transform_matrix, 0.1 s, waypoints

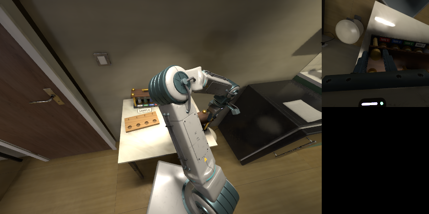R 456 -50 157, -1 0 -100, -74 67 1, 33. Base. Head 13 48. Camera 0 167 693, 65 15 -74, 22 -98 0
matrix: -0.667 -0.745 -0.009 0.456 -0.745 0.667 0.000 -0.050 0.006 0.006 -1.000 0.157; gripper: 0.033
base: 0.000 0.000 0.000
head: 0.219 0.836

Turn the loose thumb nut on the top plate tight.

matrix: -0.212 -0.977 -0.007 0.455 -0.977 0.212 -0.001 -0.051 0.002 0.007 -1.000 0.157; gripper: 0.034
head: 0.215 0.837
